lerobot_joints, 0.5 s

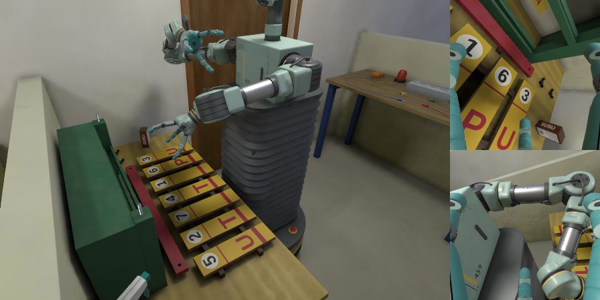R joints 68 60 -37 138 -57 51 -81, 282 -68 530, -13 98 -17, 69 -3 -72, 142, tips 0 -82 147, 71 41 147, -71 41 147. L joints 85 0 -116 117 61 -115 -23, 489 -78 189, 81 -15 -57, 57 -10 82, 142, tips 0 82 147, 71 -41 147, -71 -41 147. Torso joints 334. Base. Camera 772 851 764, -44 -71 -55, -85 53 0
{"right_j1.pos": 68.2, "right_j2.pos": 59.9, "right_j3.pos": -37.4, "right_j4.pos": 138.4, "right_j5.pos": -56.6, "right_j6.pos": 51.3, "right_j7.pos": -80.8, "right_grip.pos": 100, "right_thumb_x.pos": 0.0, "right_thumb_y.pos": -81.9, "right_thumb_z.pos": 146.7, "right_index_x.pos": 70.7, "right_index_y.pos": 40.8, "right_index_z.pos": 146.7, "right_middle_x.pos": -70.7, "right_middle_y.pos": 40.8, "right_middle_z.pos": 146.7, "left_j1.pos": 85.4, "left_j2.pos": 0.2, "left_j3.pos": -116.4, "left_j4.pos": 117.2, "left_j5.pos": 61.0, "left_j6.pos": -115.3, "left_j7.pos": -22.8, "left_grip.pos": 100, "left_thumb_x.pos": 0.0, "left_thumb_y.pos": 82.0, "left_thumb_z.pos": 146.6, "left_index_x.pos": 71.1, "left_index_y.pos": -41.0, "left_index_z.pos": 146.5, "left_middle_x.pos": -71.1, "left_middle_y.pos": -41.0, "left_middle_z.pos": 146.6, "t1.pos": 333.7, "forward.pos": 0.0, "left.pos": 0.0, "turn_left.pos": 0.0}

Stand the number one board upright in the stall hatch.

{"right_j1.pos": 67.3, "right_j2.pos": 61.0, "right_j3.pos": -36.2, "right_j4.pos": 138.9, "right_j5.pos": -55.5, "right_j6.pos": 51.4, "right_j7.pos": -81.7, "right_grip.pos": 100, "right_thumb_x.pos": 0.0, "right_thumb_y.pos": -81.8, "right_thumb_z.pos": 146.7, "right_index_x.pos": 70.7, "right_index_y.pos": 40.8, "right_index_z.pos": 146.8, "right_middle_x.pos": -70.7, "right_middle_y.pos": 40.8, "right_middle_z.pos": 146.8, "left_j1.pos": 85.4, "left_j2.pos": -0.6, "left_j3.pos": -116.2, "left_j4.pos": 117.0, "left_j5.pos": 61.9, "left_j6.pos": -116.2, "left_j7.pos": -22.2, "left_grip.pos": 100, "left_thumb_x.pos": 0.0, "left_thumb_y.pos": 82.0, "left_thumb_z.pos": 146.6, "left_index_x.pos": 71.1, "left_index_y.pos": -41.0, "left_index_z.pos": 146.5, "left_middle_x.pos": -71.1, "left_middle_y.pos": -41.0, "left_middle_z.pos": 146.5, "t1.pos": 333.7, "forward.pos": 44.5, "left.pos": 82.3, "turn_left.pos": 0.2}
